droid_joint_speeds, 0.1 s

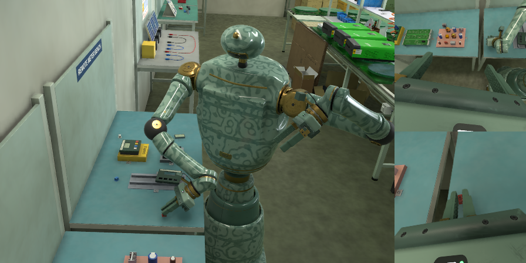R joints 72 3 -116 85 82 -134 13, 467 -94 787, 56 -56 -61, -71 -71 0, 11. L joints 20 84 22 127 -94 87 -53, 408 303 1201, 51 -54 -67, -85 -44 -30, 110. Torso joints 321. Base. Camera 1434 589 1774, -77 -44 -47, -52 85 5

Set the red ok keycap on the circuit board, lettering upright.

[0.03, 0.01, 0.03, -0.01, 0.24, -0.19, 0.25, 0.93, 0.00, 0.01, 0.00, 0.00, 0.00, -0.01, 0.01, 0.00, 0.000, 0.000, 0.000, 0.00]
